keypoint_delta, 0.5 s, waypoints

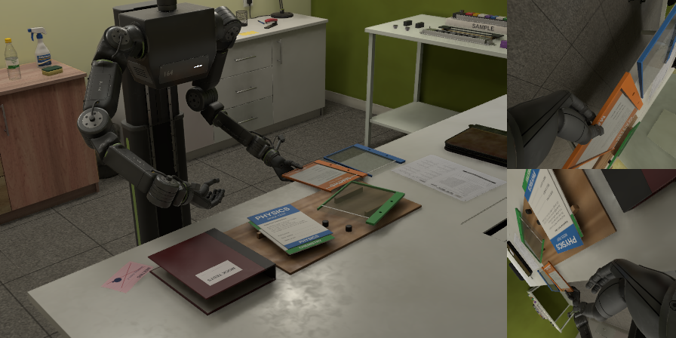R -125 803 1678, 58 -20 79, 26 96 5, 23, tips 13 22 104, 18 57 105, 3 58 105, -11 57 102, -23 59 92. L 133 923 2039, 56 -29 -78, -38 -92 7, 2, tips 17 -31 105, 17 -47 106, 3 -44 104, -10 -39 100, -22 -41 91. Base. Camera 920, -1 41 91, 100 3 0

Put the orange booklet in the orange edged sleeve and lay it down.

R500500500499496499501505500t500500500i500500500m500500500r500500500l499500500 L500500500494486501506514499t498509499i500490500m499490500r500488501l499489500 B500500500
